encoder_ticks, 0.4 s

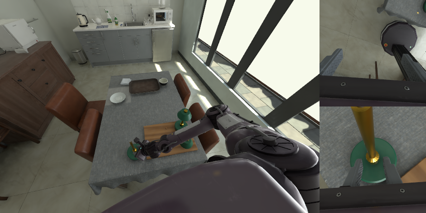R joints 48 37 -106 101 0 -37 70, 417 -3 79, 48 41 -77, 65 -76 0, 38. L joints 24 145 -7 119 -84 55 106, 292 416 578, 0 0 -100, 0 -100 0, 110. Torso joints 852. Base. Head -26 49. Camera 125 -32 809, 59 -29 -75, -43 -90 0
2593,2473,843,3193,2048,1627,2847,38,2323,3698,1969,3401,1095,2676,3256,110,852,0,0,2048,1756,2601

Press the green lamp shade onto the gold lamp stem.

2623,2647,835,3370,1948,1573,2916,43,2321,3698,1969,3399,1096,2676,3256,110,852,0,0,2048,1756,2601
